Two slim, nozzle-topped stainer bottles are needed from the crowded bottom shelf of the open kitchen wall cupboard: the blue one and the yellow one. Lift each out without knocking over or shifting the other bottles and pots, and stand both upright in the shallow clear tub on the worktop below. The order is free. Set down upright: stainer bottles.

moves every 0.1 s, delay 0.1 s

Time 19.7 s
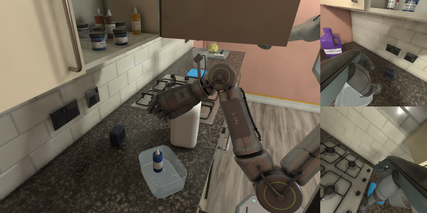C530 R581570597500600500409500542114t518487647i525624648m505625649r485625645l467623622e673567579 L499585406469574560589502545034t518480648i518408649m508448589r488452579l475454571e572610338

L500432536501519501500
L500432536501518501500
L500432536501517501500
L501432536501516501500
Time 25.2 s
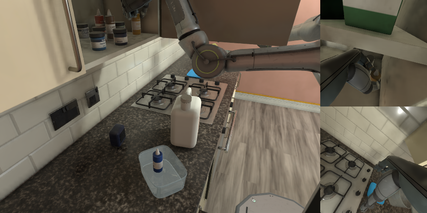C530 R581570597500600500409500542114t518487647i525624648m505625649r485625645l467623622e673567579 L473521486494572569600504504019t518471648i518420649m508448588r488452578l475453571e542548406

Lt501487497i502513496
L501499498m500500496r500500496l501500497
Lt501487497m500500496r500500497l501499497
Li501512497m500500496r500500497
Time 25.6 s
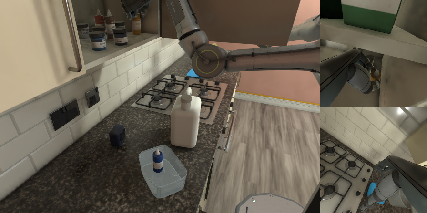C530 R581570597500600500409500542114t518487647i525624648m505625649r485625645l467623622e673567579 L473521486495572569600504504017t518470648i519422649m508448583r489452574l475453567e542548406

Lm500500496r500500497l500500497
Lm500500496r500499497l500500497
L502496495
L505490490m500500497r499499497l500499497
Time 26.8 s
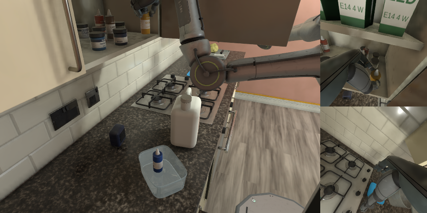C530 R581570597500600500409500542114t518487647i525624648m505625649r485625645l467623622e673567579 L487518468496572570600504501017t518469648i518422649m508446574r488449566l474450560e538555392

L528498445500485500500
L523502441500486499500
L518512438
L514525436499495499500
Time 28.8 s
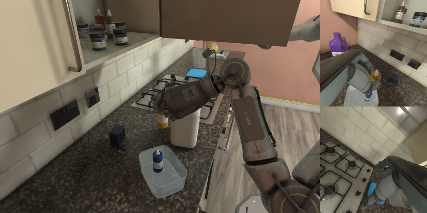C530 R581570597500600500409500542114t518487647i525624648m505625649r485625645l467623622e673567579 L502586389458572556582504557017t518469648i518422649m508446574r488449566l474450560e578607318

L508561460500488500500
L507561466500489500500
L505555474499492500500
L504547482499494500500
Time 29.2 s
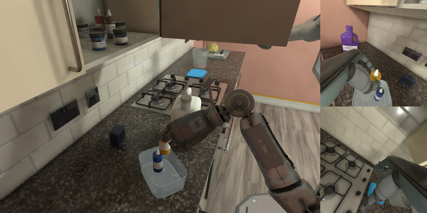C530 R581570597500600500409500542114t518487647i525624648m505625649r485625645l467623622e673567579 L504605377452572551575503566017t518469648i518422649m508446574r488449566l474450560e596616313

L503533490
L502520495
hold
hold
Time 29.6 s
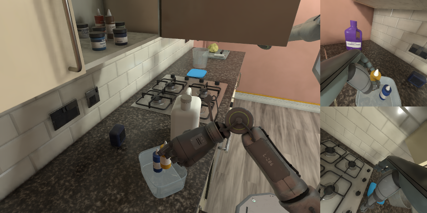C530 R581570597500600500409500542114t518487647i525624648m505625649r485625645l467623622e673567579 L504613375451572549573504568017t518469648i518422649m508446574r488449566l474450560e603620314

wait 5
L501498500
hold
hold
hold
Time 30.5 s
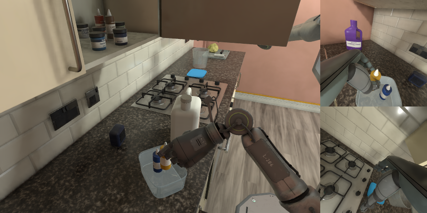C530 R581570597500600500409500542114t518487647i525624648m505625649r485625645l467623622e673567579 L504613375451572549573504568017t518469648i518422649m508446574r488449566l474450560e604620315

L501508500
L501517500
L502529499
L502535499
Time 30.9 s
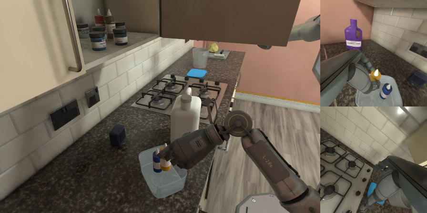C530 R581570597500600500409500542114t518487647i525624648m505625649r485625645l467623622e673567579 L504617375451572549573504568017t518469648i518422649m508446574r488449566l474450560e606622316

L502538499
L502537499
L502533499
L501529499
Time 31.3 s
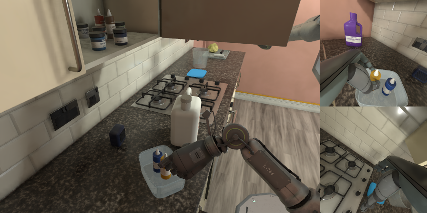C530 R581570597500600500409500542114t518487647i525624648m505625649r485625645l467623622e673567579 L504629375451572549573504568017t518469648i518422649m508446574r488449566l474450560e614626320

L501523499
L501518499
L501512499
hold
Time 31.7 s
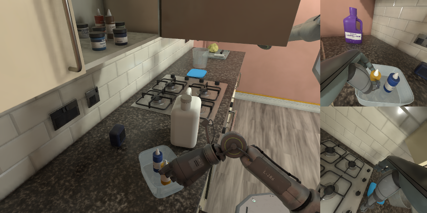C530 R581570597500600500409500542114t518487647i525624648m505625649r485625645l467623622e673567579 L504635375451572549573504568017t518469648i518422649m508446574r488449566l474450560e618628322

hold
Lt500487497
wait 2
L501501499t500494499i501506499
Lt501500500i500501500
L501500499t500501500i500499500
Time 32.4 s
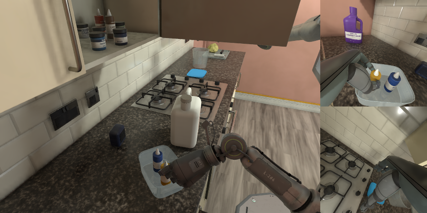C530 R581570597500600500409500542114t518487647i525624648m505625649r485625645l467623622e673567579 L504636375451572549573504568020t519471648i518420649m508446574r488449566l474450560e618628322

hold
Lt499501500i500499500
L501498499i500499500
L502490498t500505500i500495500m500500501r500500501l500500501
L504480496t500506500i500493500m500501506r500501502l500501502
L506468493t500504500m500501507r500502507l501502506
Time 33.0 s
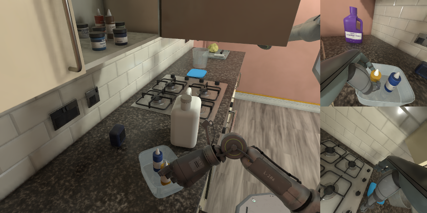C530 R581570597500600500409500542114t518487647i525624648m505625649r485625645l467623622e673567579 L505634375451572549573504568026t519475648i518415649m508447576r488449567l474451561e618628321

L509459490t499501500m500500507r500502505l501502504
L513451487m499500507r500503505l501502507
L516446484t499501500i500498500m499501506r500502504
L519445481t500505500i500495500m500501505l501500504
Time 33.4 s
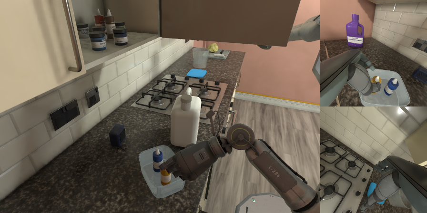C530 R581570597500600500409500542114t518487647i525624648m505625649r485625645l467623622e673567579 L508621372451572549573504568029t518476648i518412649m507448585r488453574l474454569e612622312

L521447479t500508500i500492500r500500503
L520455480t500511500i500490500l500500501
L517465483r500499502
L512478488
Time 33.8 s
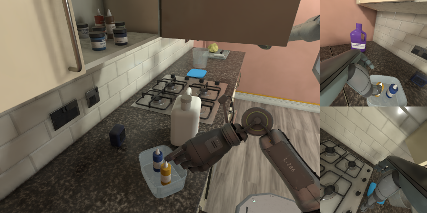C530 R581570597500600500409500542114t518487647i525624648m505625649r485625645l467623622e673567579 L513606366450572549573504568044t518487648i518402649m508448588r488453577l474454570e606611298

hold
L503495497
hold
hold
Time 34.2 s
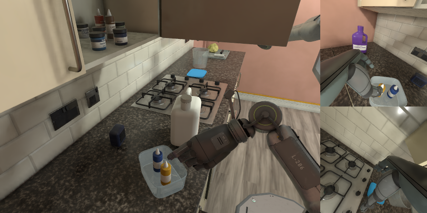C530 R581570597500600500409500542114t518487647i525624648m505625649r485625645l467623622e673567579 L515604365451572549573504568046t518488648i518401649m508448588r488452578l474454571e605607294

hold
hold
hold
hold
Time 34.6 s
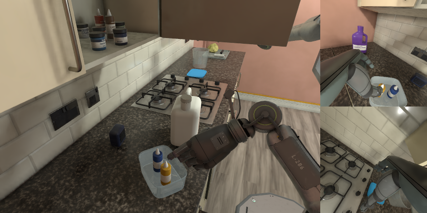C530 R581570597500600500409500542114t518487647i525624648m505625649r485625645l467623622e673567579 L515603365451572549573504568046t518488648i518401649m508448588r488452578l474454571e604607294

hold
hold
hold
